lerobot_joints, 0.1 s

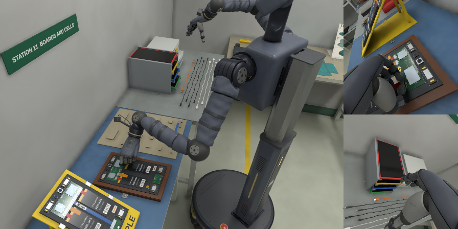R joints 109 27 -85 110 -106 93 -98, 504 -38 428, 0 0 -100, 100 0 0, 96, tips 15 -12 123, 21 106 124, 4 106 125, -13 107 122, -28 104 102. L joints -13 34 18 98 -2 -101 111, 306 594 27, 11 9 -99, 56 -83 -1, 4, tips 18 -32 106, 18 -59 108, 7 -44 66, -10 -42 59, -22 -40 53. Torso joints 739. Base. Camera -428 1020 957, 57 -55 -61, -67 -74 5
{"right_j1.pos": 109.0, "right_j2.pos": 27.0, "right_j3.pos": -84.7, "right_j4.pos": 110.3, "right_j5.pos": -106.1, "right_j6.pos": 92.7, "right_j7.pos": -97.9, "right_grip.pos": 100, "right_thumb_x.pos": 14.9, "right_thumb_y.pos": -12.0, "right_thumb_z.pos": 123.1, "right_index_x.pos": 21.1, "right_index_y.pos": 105.6, "right_index_z.pos": 124.2, "right_middle_x.pos": 3.9, "right_middle_y.pos": 106.3, "right_middle_z.pos": 125.3, "right_ring_x.pos": -12.6, "right_ring_y.pos": 106.7, "right_ring_z.pos": 121.6, "right_little_x.pos": -28.2, "right_little_y.pos": 104.4, "right_little_z.pos": 102.2, "left_j1.pos": -12.9, "left_j2.pos": 33.8, "left_j3.pos": 18.3, "left_j4.pos": 98.0, "left_j5.pos": -2.2, "left_j6.pos": -101.5, "left_j7.pos": 110.7, "left_grip.pos": 4, "left_thumb_x.pos": 17.9, "left_thumb_y.pos": -32.5, "left_thumb_z.pos": 106.2, "left_index_x.pos": 18.5, "left_index_y.pos": -59.0, "left_index_z.pos": 108.0, "left_middle_x.pos": 6.7, "left_middle_y.pos": -43.9, "left_middle_z.pos": 66.4, "left_ring_x.pos": -10.3, "left_ring_y.pos": -41.7, "left_ring_z.pos": 59.1, "left_little_x.pos": -21.5, "left_little_y.pos": -40.4, "left_little_z.pos": 53.3, "t1.pos": 738.6, "forward.pos": 0.0, "left.pos": 0.0, "turn_left.pos": 0.0}

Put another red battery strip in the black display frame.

{"right_j1.pos": 109.0, "right_j2.pos": 27.0, "right_j3.pos": -84.7, "right_j4.pos": 110.3, "right_j5.pos": -106.1, "right_j6.pos": 92.7, "right_j7.pos": -97.9, "right_grip.pos": 100, "right_thumb_x.pos": 14.9, "right_thumb_y.pos": -12.0, "right_thumb_z.pos": 123.1, "right_index_x.pos": 21.1, "right_index_y.pos": 105.6, "right_index_z.pos": 124.3, "right_middle_x.pos": 3.9, "right_middle_y.pos": 106.3, "right_middle_z.pos": 125.3, "right_ring_x.pos": -12.6, "right_ring_y.pos": 106.7, "right_ring_z.pos": 121.6, "right_little_x.pos": -28.2, "right_little_y.pos": 104.3, "right_little_z.pos": 102.2, "left_j1.pos": -12.3, "left_j2.pos": 33.6, "left_j3.pos": 17.8, "left_j4.pos": 96.9, "left_j5.pos": -2.6, "left_j6.pos": -100.7, "left_j7.pos": 110.9, "left_grip.pos": 0, "left_thumb_x.pos": 18.3, "left_thumb_y.pos": -34.7, "left_thumb_z.pos": 104.9, "left_index_x.pos": 18.8, "left_index_y.pos": -55.7, "left_index_z.pos": 106.7, "left_middle_x.pos": 6.6, "left_middle_y.pos": -43.9, "left_middle_z.pos": 66.3, "left_ring_x.pos": -9.7, "left_ring_y.pos": -41.2, "left_ring_z.pos": 59.8, "left_little_x.pos": -20.7, "left_little_y.pos": -40.3, "left_little_z.pos": 54.0, "t1.pos": 738.6, "forward.pos": 0.0, "left.pos": 0.0, "turn_left.pos": 0.0}
